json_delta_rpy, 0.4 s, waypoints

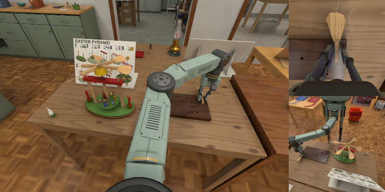R 757 -409 50, 0 0 -100, -25 -97 0, 26. Base. Camera 238 -8 592, 72 -7 -69, -10 -99 0

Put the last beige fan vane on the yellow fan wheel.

{"arm": {"position": {"x": 0.6, "y": 0.2, "z": -5.6}, "grip": 0.00}, "base": {"forward": 0.0, "left": 0.1, "turn_left": 0.0}}
